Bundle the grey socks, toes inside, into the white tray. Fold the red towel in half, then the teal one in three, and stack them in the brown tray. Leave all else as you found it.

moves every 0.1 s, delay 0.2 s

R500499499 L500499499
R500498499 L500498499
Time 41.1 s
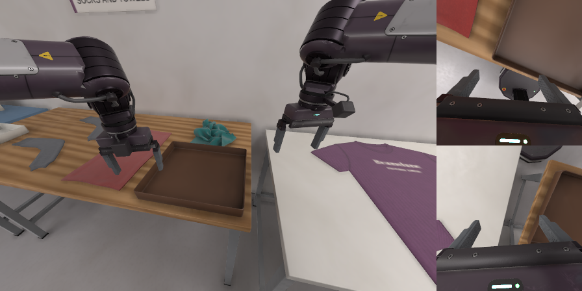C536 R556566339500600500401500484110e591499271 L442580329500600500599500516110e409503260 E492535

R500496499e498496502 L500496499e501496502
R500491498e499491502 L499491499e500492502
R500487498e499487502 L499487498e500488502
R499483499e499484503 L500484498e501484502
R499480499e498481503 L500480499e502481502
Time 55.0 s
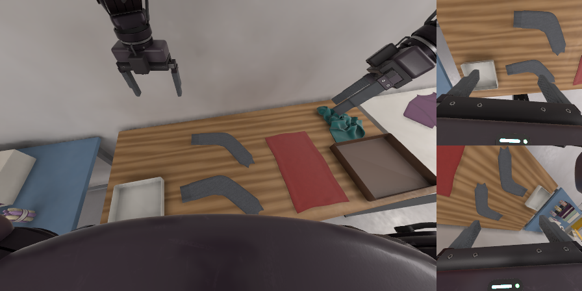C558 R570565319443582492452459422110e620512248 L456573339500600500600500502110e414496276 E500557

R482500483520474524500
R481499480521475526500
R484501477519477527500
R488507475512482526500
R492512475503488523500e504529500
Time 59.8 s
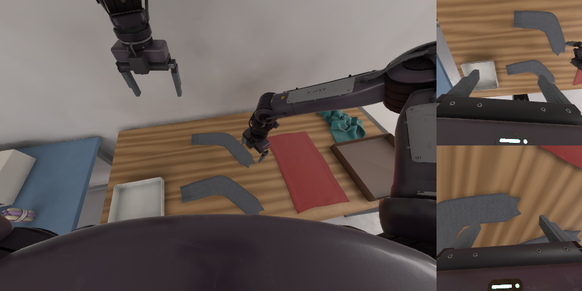C558 R540657340500600500559500419110e586539306 L456573339500600500600500502110e414496275 E500557

hold
hold
R499501499500500500495 L502515504500500500495
R499503499500500500487e499508502 L504531511500499500487
R500505500e502511501 L504543515
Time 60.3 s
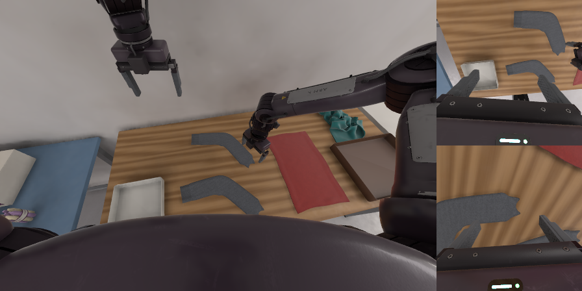C558 R540657340500600500559500419110e586538306 L456573340500600500600500502110e414496275 E500557

R501505500500500500479e502512501 L505548517500499500479
R500505498e502510501 L506550518e503531531
R499504498500500500492e501509501 L506550518501499500484e502538532
R500504498e501510501 L505550517e504540530
R500504499500499500492e501510501 L506550517501499500492e509538527
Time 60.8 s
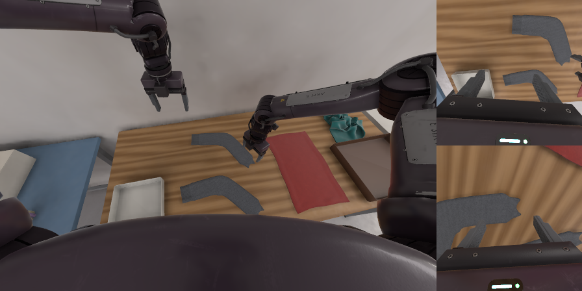C558 R539660340500600500559500419083e587543306 L459599349500600499600500504083e415507288 E500557

R500505499e500510501 L506550517e511540525
R500505499501500500493e500510501 L506550517501499500492e513540522
R501505499 L506550518e516542520
R500504499500500500492 L506550518501499500492e519541517
R500504499 L506550518e522545515
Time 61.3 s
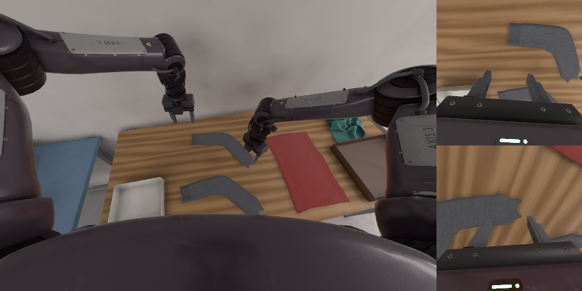C558 R540663340500600500559500419066e589548306 L462627359500600499600500506066e419528302 E500557

R500505498500500500492 L505550518501500500492e525543513
R500505498 L505551517501499500500
R499504499500500500495 L506548517501499500496
R500504499 L505542514
R500503499 L503532512
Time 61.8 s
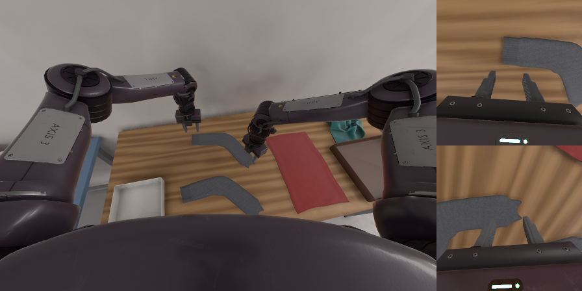C558 R540666340500600500559500419045e588550306 L465656370500600499600500507046e431551310 E500557

L501516506
L501503500
L499499498
hold
hold
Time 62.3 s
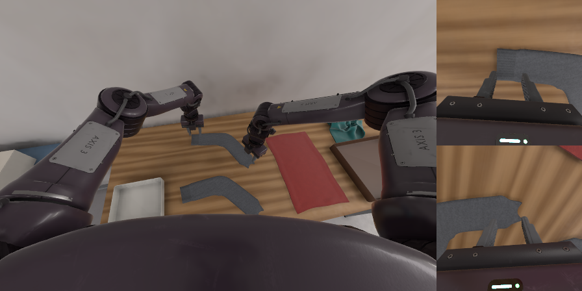C558 R539668340500600500559500419045e587551306 L466668374500600500600500507046e444564310 E500557

hold
hold
L499498496
L498497495
hold
L499499496
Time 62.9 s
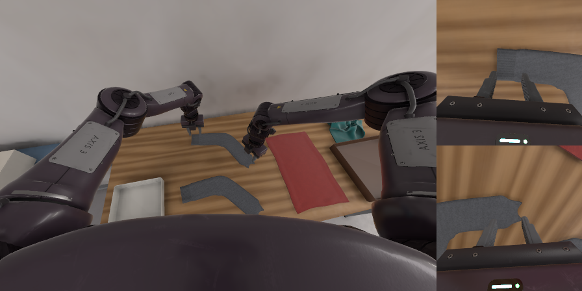C558 R539668340500600500559500419045e588551306 L466667374500600500600500507046e444564310 E500557

hold
hold
R500510500500499500500 L499509498502499500500
R499520500e493519503 L499520498505499500500
R498524500500499500500e495525501 L499524498506499500500
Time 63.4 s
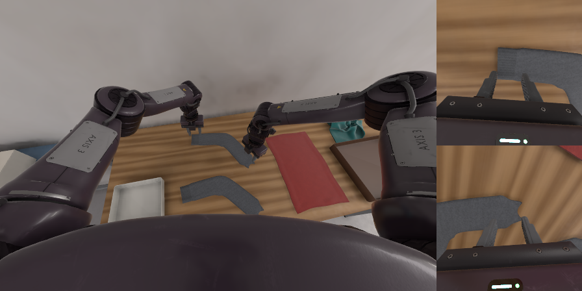C558 R539668340500600500559500419045e588551306 L466668374500600501600500508046e442563310 E500557

R497522500501498500500e494522501 L499521499507499500500
R499519500 L499518498507500500500
R500515499 L499515498507500500500
R500508499e495511501 L499508498505500500500
Re498507500
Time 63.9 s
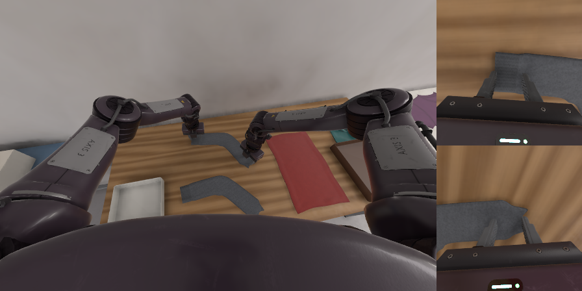C558 R539680340500600500561500421045e585560307 L466679374499599512600500509046e439568309 E500557

L500501498
R500501499500500500490 L500501498500500500490
R500501499500500500490 L500500498500500500490
R500500498499500500490 L500500498499500500490
hold
hold
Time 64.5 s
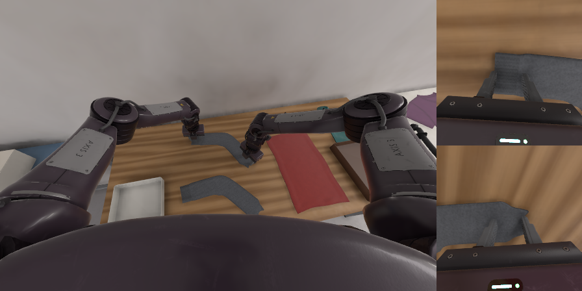C558 R539681341500600501561501421045e585563307 L466680374499599516600500509046e437569309 E500557

R500500499500500499490 L499500498500500500490
R500500499500500499490 L499500498500500500490
R501501498500500500490 L499500498500500499490
R501501498500500500490
R501500498500501500492 L500500498500500500490
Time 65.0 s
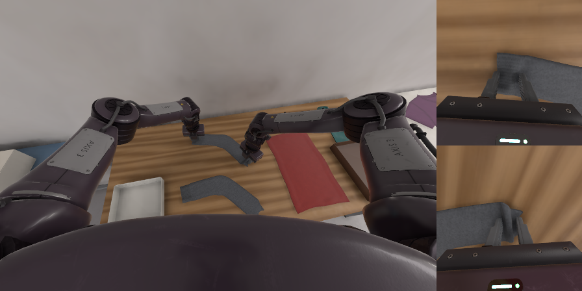C558 R539681341500600500561500421025e585563307 L466680374498599515600500509036e437570309 E500557

R501500498500501499492 L500501498500500500490
R501501498499500499495 L500500498500500500492
L499500498500500500492
R501501499500500500500
hold
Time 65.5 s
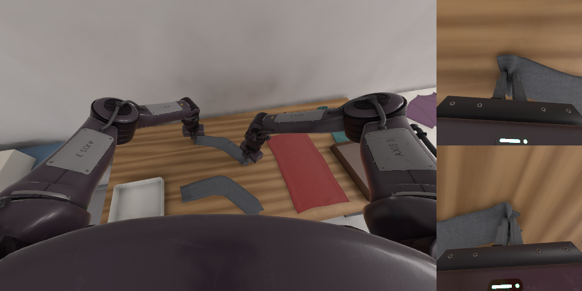C558 R539681341500600500561500421003e585563307 L466680374499599515600500509008e437569309 E500557

hold
hold
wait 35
R499486496 L501486494495500500500
R497471492 L504472488490500499500
R495463485500499500500 L505463477490499499495
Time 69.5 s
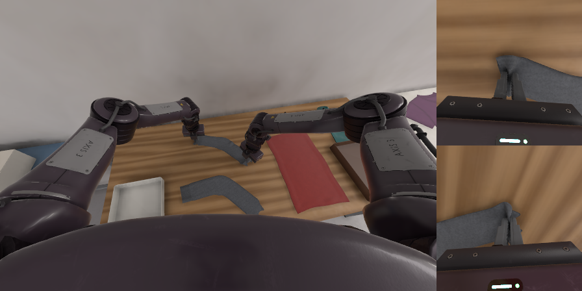C558 R539680340500600500561500421003e585563307 L466680374499599514600500509007e437569309 E500557

R495464475500498500500 L503464464492497500500
R496468469500497500500 L500467457496496500500
R497473467500497500500e513484493 L499472453498496500500e466481494
R498477466499497500500 L499476452499496500500e470483493
R499480465499497500500 L499479452499495500500e472488491
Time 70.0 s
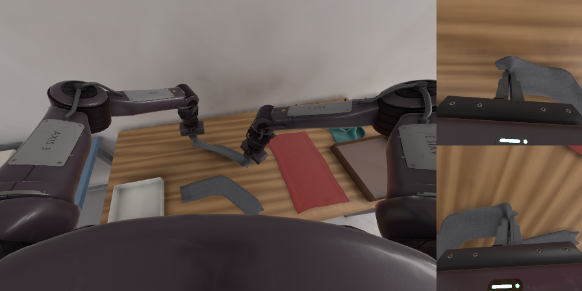C558 R537662329500600501564501423003e593553304 L468662358500600501599500513004e426559308 E500557

R499485464499496500500 L498484451498495499500e473493490
R500491464500496500500 L498491449497495499500e477499490
R500500466500496499500 L498499452497494499500e482503491
R500507469500496500500 L497507455497494500500e481524488
R501512471500496500500 L498512459497495500500e479549482
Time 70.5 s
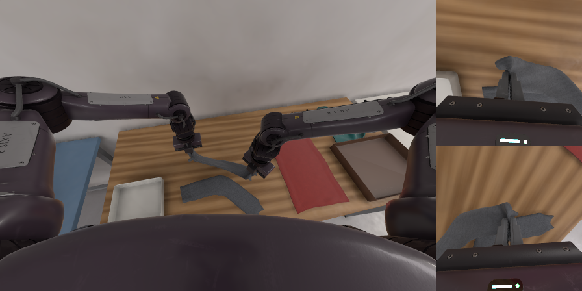C558 R537654310500600501569501427003e600548300 L468654331501600498597500522004e410552302 E500557

R501516472500497500500 L497517462498496499500e482562475
R500518474500497500500 L496519466499497500500e487561471
R499521474 L497520469501497500500e492549472
R499523475500499500500e500525499 L498522472e495535476
R499524477500499500500e502529496 L498525475502499501500e497518485
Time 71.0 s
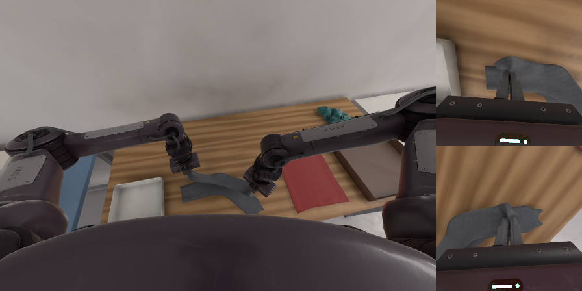C558 R538662295500600500573500432003e601553300 L467662311502600495595500530003e400577291 E500557

R500525479 L499526477503500501500e498506493
R500524480 L500524480503500501500e498505495
R499519484500500500540e500519496 L499519483502500501540e498506495
R499510491500500500540 L499510490501500500540
R500502497500500500540 L500503496500500500540
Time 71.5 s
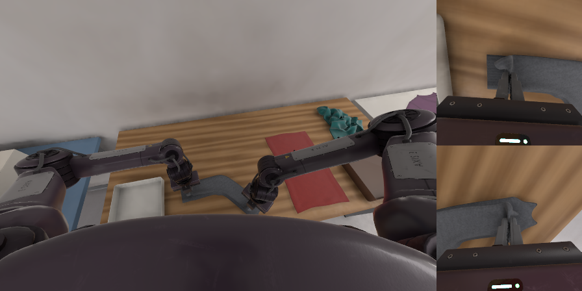C558 R537676284500600500574500432003e599566299 L467676299500600499595500531003e397587283 E500557

R500499499500500500540 L500500499500500500540
R500499499500500500540 L500499500500500500540
R500500499500500500534 L500499500500500500535
L500499499
hold
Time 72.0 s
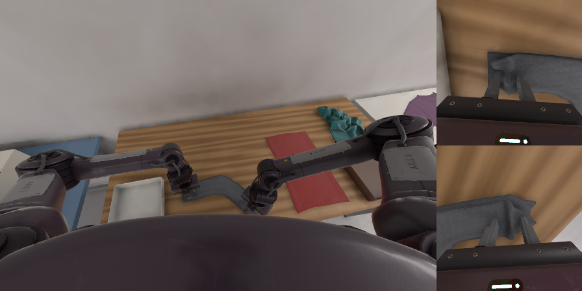C558 R537677283500600500573500432043e600569298 L466677297500600500595500531036e397588282 E500557

hold
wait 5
L501500500
L501500501
hold
hold
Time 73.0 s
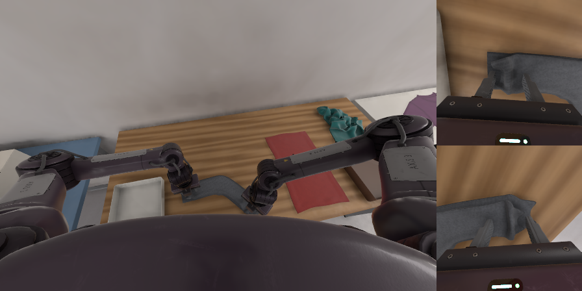C558 R537678283500600500573500432060e600569298 L467677298500600500595500531050e398588282 E500557

L500500499
hold
R504501496502500502500e513502490 L493501497501500497500
R511502492504500504500e528505475 L484502494502500494500
R512506491504500504500e530508470 L484505493502500494500
R508510494503500503480e521510475 L490510495502500496484
R502509500e507509488 L497509499501500498500
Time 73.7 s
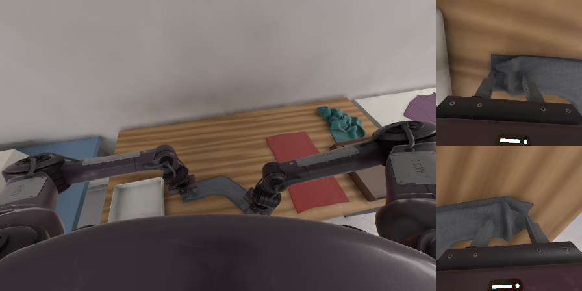C558 R540678281498600502573503432060e606570292 L463678297504600501595496531050e392586277 E500557

R496504505500500500460 L504504502500500499467
R493503507 L509502503
R492502508500500500460 L507502502500500500490
R493502506500500500490 L506502502500500501491
R494502505500500500493 L508502502500499501491
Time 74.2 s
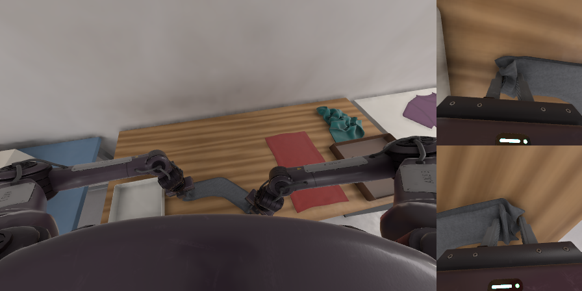C558 R539681282495600505573507432028e609574289 L463681297509600503595491531019e390586275 E500557

R496503504 L507502501500499501492
L504502500500500500490
L500502499500500500495
L499502498500500500494
L500502498500500501494
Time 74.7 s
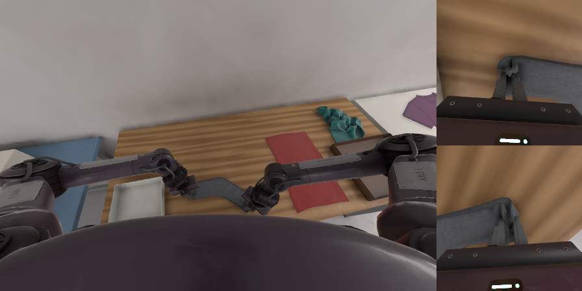C558 R536681285494600505573508432009e607575291 L466681298508600503595491531012e392587277 E500557

L500502498500500501494
hold
hold
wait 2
R494492502498497496500
R487480506496494494500
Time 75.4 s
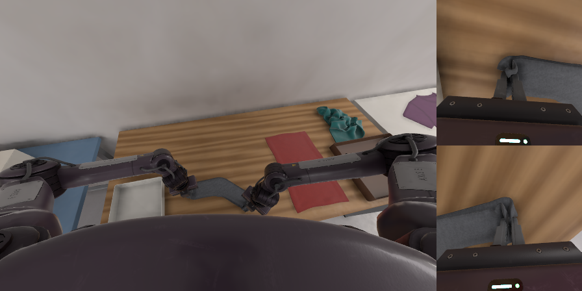C558 R537681285494600505573508433007e607575291 L466681298508600503595491531008e392587277 E500557

R480472511496492493500
R476470513495490493500e459489531
R471473514494488495500e457483530
R468479516494486497500e457477527
R467490517494485498500e456481522
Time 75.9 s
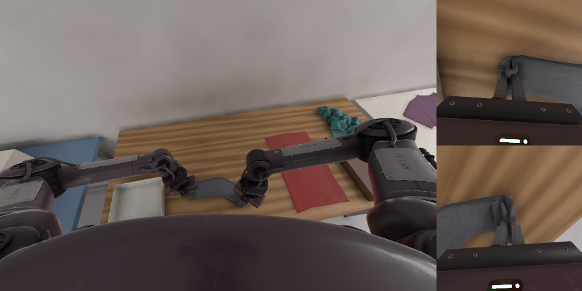C558 R529670289503600499581497442007e593572301 L466681298508600503595491531008e392587276 E500557

R466502517495485499500e453486517
R468513516496485497500e450496512
R472520515497486495500e450507506
R477522511499489495500e455512501
R483520508500493495521
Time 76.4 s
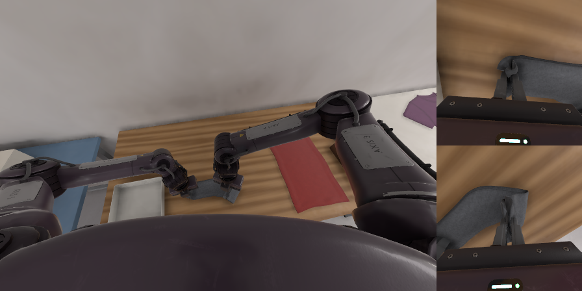C558 R511668298510599490594487467007e568564312 L466681298508600503595491531008e392587276 E500557

R492512504501496497500
hold
R502500499
hold
hold
